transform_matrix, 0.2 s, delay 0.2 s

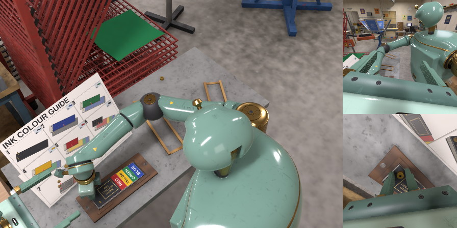R 490 75 45, 0 1 -100, 60 -80 0, 27. L 387 229 439, -35 -93 -7, -90 36 -23, 110. Base. Camera 8 410 1201, 27 -53 -80, -89 -45 0
right matrix: 0.804 0.595 0.002 0.490 0.595 -0.804 0.005 0.075 0.004 -0.003 -1.000 0.045; gripper: 0.027
left matrix: -0.241 -0.905 -0.352 0.387 0.019 0.358 -0.933 0.229 0.970 -0.231 -0.069 0.439; gripper: 0.110
base: 0.000 0.000 0.000

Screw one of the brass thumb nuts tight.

right matrix: 0.057 0.998 -0.001 0.490 0.998 -0.057 0.004 0.076 0.004 -0.002 -1.000 0.044
left matrix: -0.241 -0.904 -0.352 0.387 0.019 0.358 -0.933 0.228 0.970 -0.232 -0.070 0.439
